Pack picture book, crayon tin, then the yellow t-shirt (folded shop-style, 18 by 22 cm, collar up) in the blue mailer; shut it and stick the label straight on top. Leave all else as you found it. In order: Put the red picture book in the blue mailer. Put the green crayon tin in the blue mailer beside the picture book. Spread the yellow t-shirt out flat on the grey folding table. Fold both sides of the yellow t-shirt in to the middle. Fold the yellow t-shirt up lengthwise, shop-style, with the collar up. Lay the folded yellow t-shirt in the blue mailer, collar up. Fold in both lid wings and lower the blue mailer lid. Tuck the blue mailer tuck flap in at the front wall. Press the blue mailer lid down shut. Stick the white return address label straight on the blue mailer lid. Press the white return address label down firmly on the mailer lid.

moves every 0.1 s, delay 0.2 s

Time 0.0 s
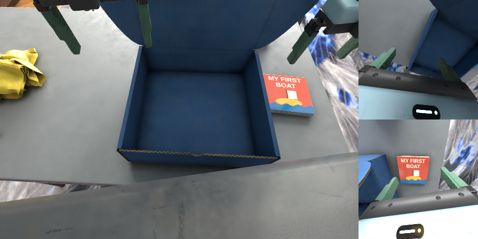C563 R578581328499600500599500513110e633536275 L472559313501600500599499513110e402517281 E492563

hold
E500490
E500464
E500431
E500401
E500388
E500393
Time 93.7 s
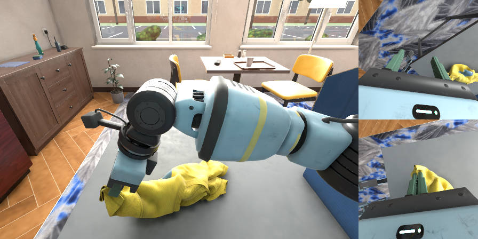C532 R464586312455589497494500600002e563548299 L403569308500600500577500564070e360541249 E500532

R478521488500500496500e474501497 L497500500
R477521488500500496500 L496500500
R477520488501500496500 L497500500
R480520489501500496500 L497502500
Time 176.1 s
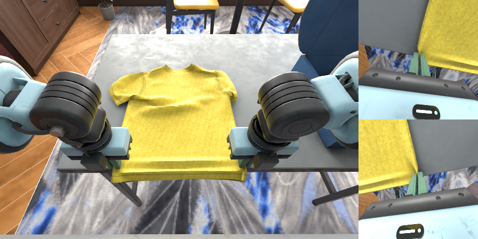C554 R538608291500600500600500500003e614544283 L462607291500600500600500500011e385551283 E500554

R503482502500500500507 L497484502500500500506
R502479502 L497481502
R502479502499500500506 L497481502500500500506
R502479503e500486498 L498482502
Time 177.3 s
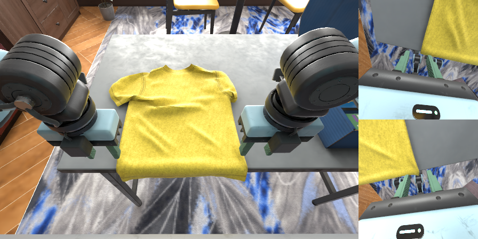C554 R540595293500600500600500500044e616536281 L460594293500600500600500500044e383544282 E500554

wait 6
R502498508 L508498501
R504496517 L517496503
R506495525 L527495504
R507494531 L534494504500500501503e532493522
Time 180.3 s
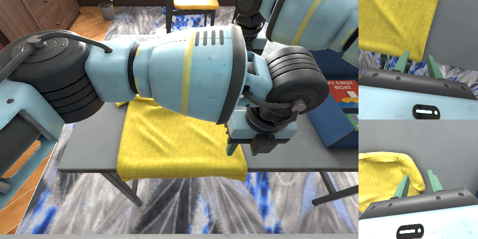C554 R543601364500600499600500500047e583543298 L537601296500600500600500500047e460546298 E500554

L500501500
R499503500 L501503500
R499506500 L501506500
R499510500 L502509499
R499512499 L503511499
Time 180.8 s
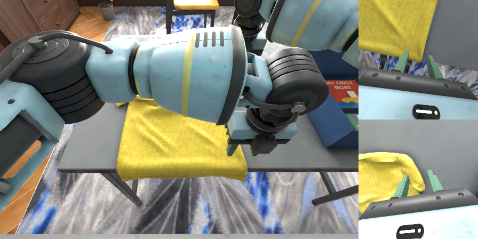C554 R543601364500600500600500500047e583543299 L537601296500600500600500500047e460546298 E500554

R498513499e500502499 L503512499
R498511499 L503511499
R499508500 L502509500
R500506500 L502506500
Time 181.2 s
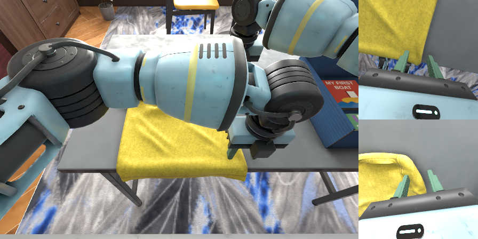C554 R542606363500600500600500500047e583545299 L538606296500600500600500500047e461549298 E500554

R500503500
hold
hold
hold
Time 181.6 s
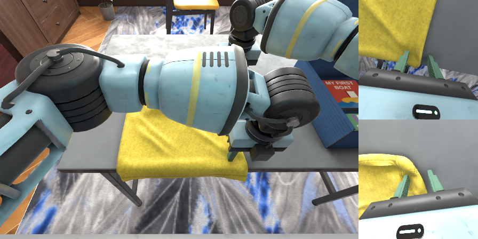C554 R542609363500600500600500500047e583546299 L539609296500600500600500500047e462550297 E500554

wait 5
R500501500500500500489 L500501500500500500489
R500502500500500500477 L500501500500500500477
hold
hold
hold
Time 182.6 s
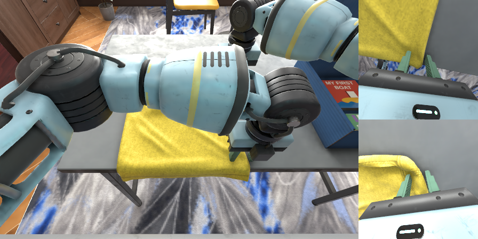C554 R542609363500600500600500500029e583546299 L539609296499600500600501500031e462550297 E500554

R500500500500500500490 L500501500500500499490
R500500500500500500490 L500501500500500499490
R500500500500500500497 L500501500500500500497
hold
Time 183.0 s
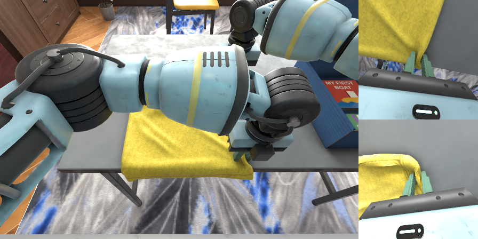C554 R542609363500600500600500500014e583546299 L539608296500600500600500500014e462550297 E500554

hold
hold
R500501501500500500494 L500501500500500500494
R500501501500500500494 L500501500500500500494
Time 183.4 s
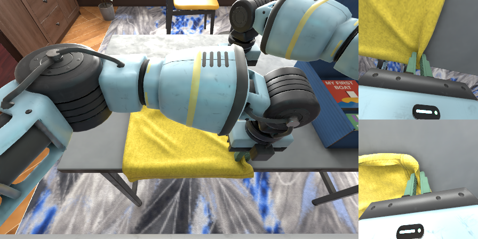C554 R542609363500600500600500500012e583546299 L539608296500600500600500500012e462550297 E500554

R500500500
hold
hold
hold
hold
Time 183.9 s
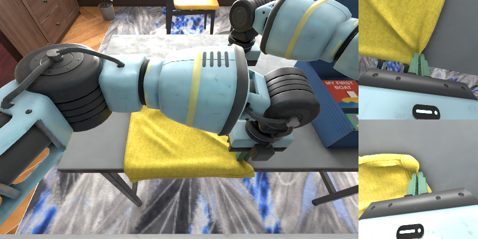C554 R542609363500600500600500500004e583546299 L539608296500600500600500500004e462550297 E500554

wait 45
R500496500 L500498500
R499492500 L499495499
R497488500 L498492499500500499500
R494486500500500499500 L496491500500500498500
R490485499 L494490500500500497500
R488485499500500499500 L492490500499500497500
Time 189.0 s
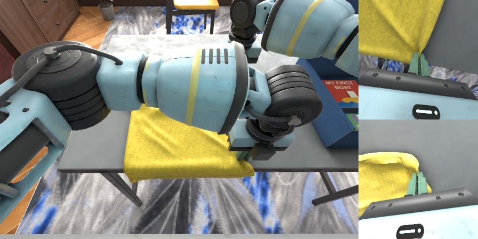C554 R541606363500600500600500500004e583545299 L539607296500600500600500500004e461549298 E500554

R484485499500500498500 L489490500499500496500e481494505
R480486499500500497500 L486490500500500494500
R477488499500500497500 L484491499500500493500
R474489499500500497500 L483493499500500493500
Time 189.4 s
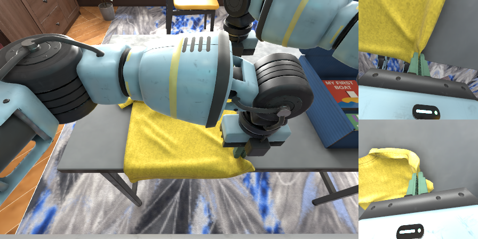C554 R537600363502600500600498500004e578542300 L536603296504600500600496500004e455547299 E500554

R473493499500500497500 L482496499500500493500
R471497499500500497500e470495500 L481497499500500492500
R472501499500500497500 L481499499500500492500
R473503499500500497500 L482502499499500493500
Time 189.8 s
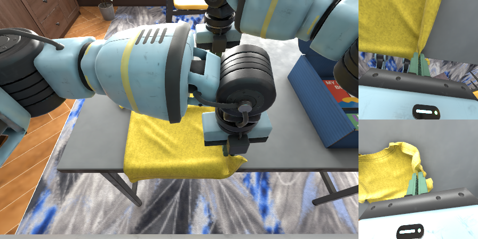C554 R525595363507600500600493500004e567539301 L528599295516599500599484500004e442547301 E500554

R476506499500500497500 L484505499499500493500
R479509499500500498500 L486506499500500494500
R483512499500500498500 L489507499500500495500
R487512500 L491508499500500496500
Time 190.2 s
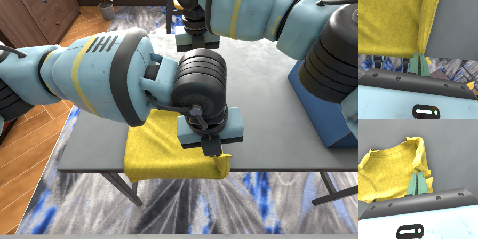C554 R513596362511599500599489500004e553539301 L520599295527596500596473500004e428551301 E500554

R490512500501500499500 L493509500
R493513500 L495509500500500498500
R496512500 L498508500
R498510500 L499507500
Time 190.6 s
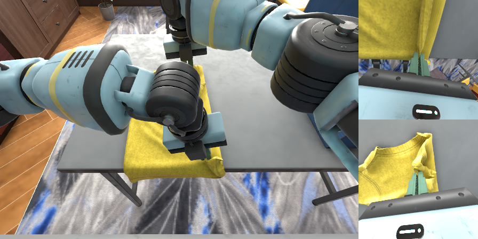C554 R507601362513599500599487500004e545543299 L516603295533594500594467500004e420554299 E500554

R499506500
hold
hold
hold
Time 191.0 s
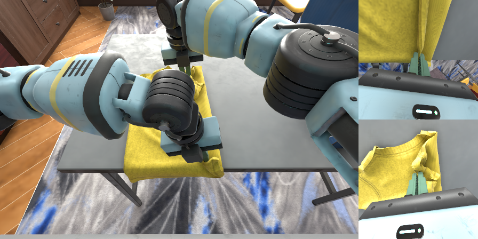C554 R506605362514599501599486500004e543545299 L515605295534594500594466500004e419556299 E500554

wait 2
R500499500499500500519 L500499500500500500518
L499499500
R498499500 L498499500
R497499500 L497499498
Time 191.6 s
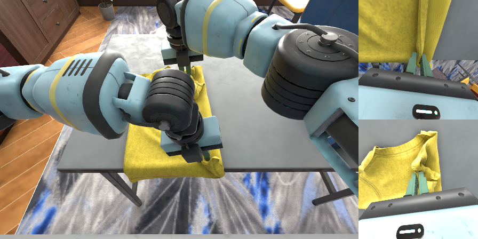C554 R506605362514599500599486500006e543545299 L515605295534594500594466500012e419556299 E500554

R497499499 L496500496
R496500499500500501500 L495501493
R495500499500500502500 L494501491
R494500499500500503500 L492500490
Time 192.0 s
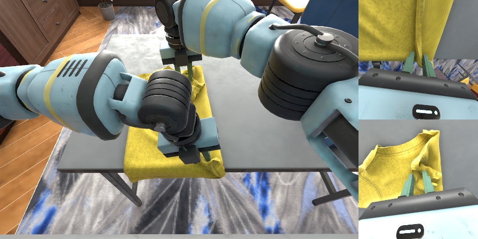C554 R505605362513599500599487500023e541545299 L514605294534594500594466500022e418556299 E500554

R495500499500500503500 L492500489
R495500499500500503500 L492500489
R494500499500500503500 L493500489
R494499499 L494500490
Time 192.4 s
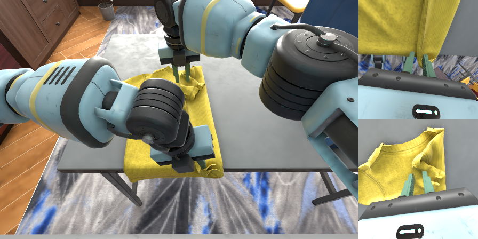C554 R502605361509600500600491500023e542545299 L510605289534594500594466500022e415557298 E500554

R495499499500500502500 L494500491
R496500499 L495500493
R498499499500500501503 L497499495500501500503
R499492499500500501500 L498492498500501502500
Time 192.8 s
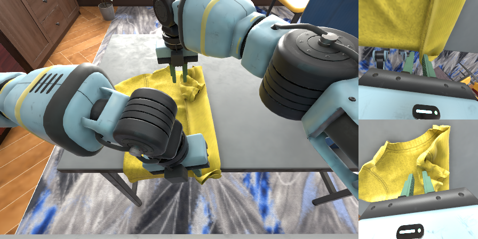C554 R500604361506600500600494500023e542545299 L508605285534594500594466500022e413557297 E500554

R501483498500500502503 L499483501500500503508
R502475496500500503500e516483503 L498476502500500505500
R504472495500500503503 L496474502500500507511
R507475493500500503500 L493479504500500507500
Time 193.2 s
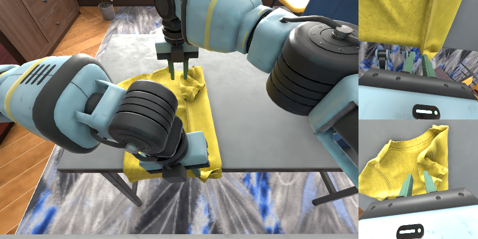C554 R500599360504600500600496500029e544544299 L507600284531595500595469500022e413554298 E500554

R509481491500500502503 L490486505500500506500
R513486490 L485490507500500506503
R517487488500500500503 L480491509500500506505e489487497
R521489485 L474493510500500506500e483489495
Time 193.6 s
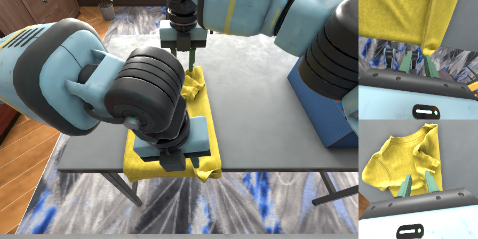C554 R502591357500600500600500500035e554537301 L504593286523597500597477500033e415546299 E500554

R525491484 L469494512500500506503e479492493
R530492482 L464494513499500506500e473494490
R533491480500500500505 L459494515500500506500e470495487
R536493477 L454496517500500506500e465495483
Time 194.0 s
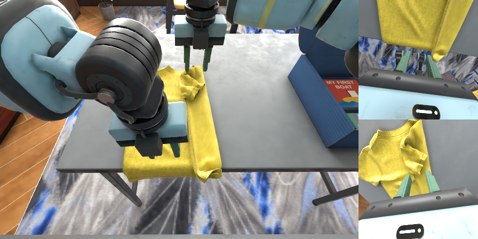C554 R513584350500600501600500500038e569534300 L491588291513599500599487500041e408541296 E500554

R539496476 L451498517500500506505
R538497478 L453498517500499505500
R535499479499500500503 L457500515500500505500
R527499484 L466499512500500504500
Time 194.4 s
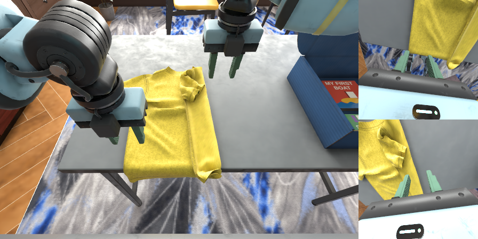C554 R527583342500600501600500500043e589533296 L473588298506600500600494500046e393540290 E500554

R519500489e519498491 L476500509
R510500494e508497494 L487500505500500501500
L496500502500500501500
hold
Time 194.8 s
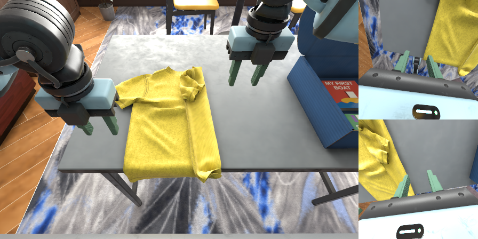C554 R539583334500600500600500500046e602533290 L457588304501600500600499500046e383541283 E500554

hold
hold
R500501500
hold
R500501501
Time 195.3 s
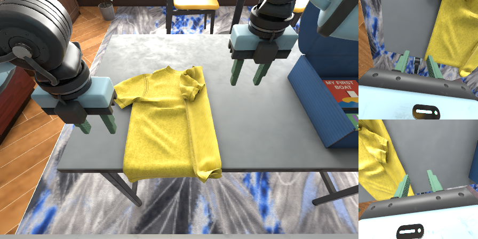C554 R540582334500600500600500500046e603532290 L457587304500600500600500500046e383541282 E500554

hold
hold
hold
R495500493 L497500505
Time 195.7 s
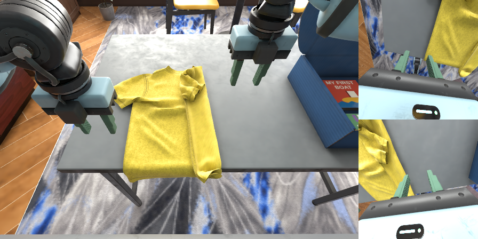C554 R540582334500600500600500500046e603532290 L457587304500600500600500500046e383541282 E500554

R488501486 L495500511
R481501479 L493501516e499499499
R475502474 L491501521e499498499
R472502472 L490501524e500500500
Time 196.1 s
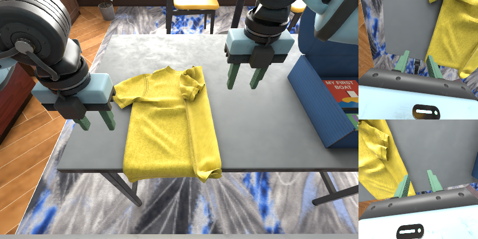C554 R536582330500600500600500500046e602532290 L456587307500600500600500500046e383541282 E500554

R470503471 L491502525e501500501
R467505471 L491502526
R466505473500500500500 L492502526
R466506476 L493503526
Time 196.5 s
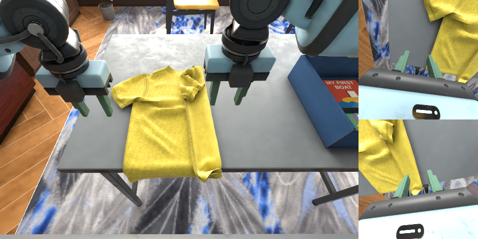C554 R525583319500600500600500500046e598531292 L452587316500600500600500500046e383540282 E500554

R466506478500500500503e472497509 L494503526500500500503
R466507480 L495504526
R466507482 L496504525
R465508484500499500500 L498505525
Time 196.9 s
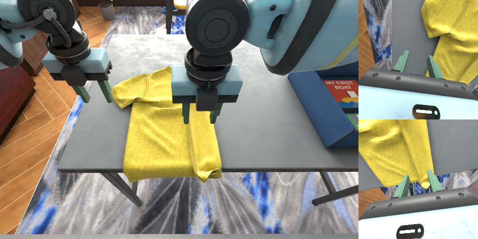C554 R510586308500600500600500500047e586531296 L449589328500600500600500500048e385541284 E500554

R463509485500498500500 L499506525501498500500
R462511486 L499508525
R462513488500498500500e464505503 L498510525500498500500
R462515489e462505501 L499512525e515503509
